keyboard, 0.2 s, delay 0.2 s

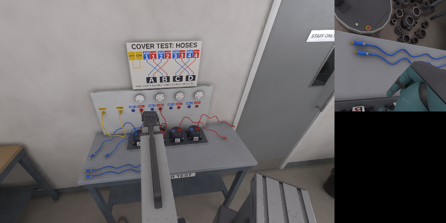R -92 686 668, 19 72 67, -47 67 -58, 8, tips 15 29 122, 15 67 123, 6 37 87, -8 31 78, -19 32 71. Base. Head -64 35. Camera 1696, 0 58 82, 100 0 0

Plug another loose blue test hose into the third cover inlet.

> d4 f16 s23 k7 q7 l8 x1
